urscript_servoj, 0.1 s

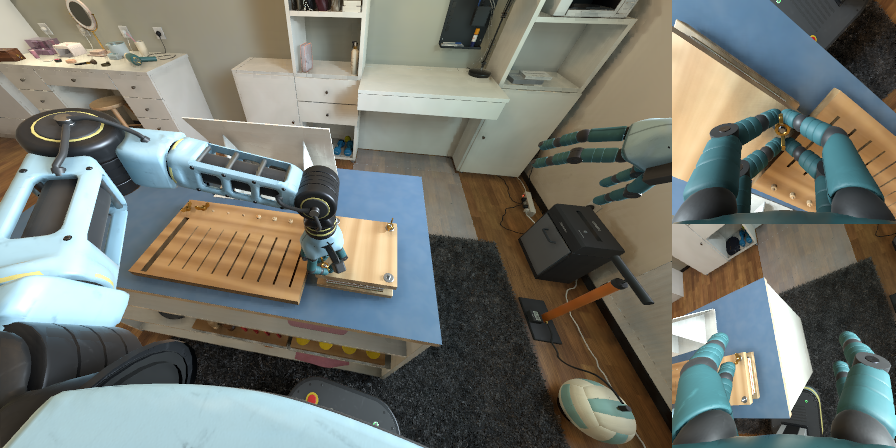R joints 101 68 -76 101 -85 77 -46, 554 -283 1092, 51 27 -82, -7 -93 -35, 112, tips 19 -66 131, 19 66 131, -19 66 131, -19 -66 131. L joints 103 45 -110 124 -88 76 -151, 375 128 869, 0 0 -100, -67 74 0, 0, tips 19 4 129, 19 -10 129, -19 -7 130, -19 6 131. Torso joints 629. Base. Head 17 50. Camera 128 22 1331, 62 19 -76, 29 -96 0
servoj([1.7559, 1.1927, -1.3287, 1.7642, -1.4868, 1.3468, -0.8010]) # right
rq_move(0) # right
set_thumb([0.019, -0.066, 0.131]) # right
set_index([0.019, 0.066, 0.131]) # right
set_middle([-0.019, 0.066, 0.131]) # right
set_ring([-0.019, -0.066, 0.131]) # right
servoj([1.8028, 0.7800, -1.9179, 2.1653, -1.5377, 1.3302, -2.6280]) # left
rq_move(255) # left
set_thumb([0.019, 0.004, 0.129]) # left
set_index([0.019, -0.010, 0.129]) # left
set_middle([-0.019, -0.007, 0.130]) # left
set_ring([-0.019, 0.006, 0.131]) # left
set_torso([0.629])
set_base([0.000, 0.000, 0.0000])
set_head([0.2948, 0.8665])

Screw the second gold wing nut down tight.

servoj([1.7558, 1.1951, -1.3283, 1.7669, -1.4864, 1.3463, -0.8007]) # right
set_thumb([0.019, -0.065, 0.131]) # right
set_middle([-0.019, 0.065, 0.131]) # right
set_ring([-0.019, -0.065, 0.131]) # right
servoj([1.8068, 0.7781, -1.9126, 2.1683, -1.5304, 1.3359, -2.6390]) # left
set_thumb([0.018, -0.017, 0.115]) # left
set_index([0.019, 0.028, 0.098]) # left
set_middle([-0.019, 0.033, 0.095]) # left
set_ring([-0.019, -0.035, 0.092]) # left
set_base([0.000, 0.000, 0.0001])
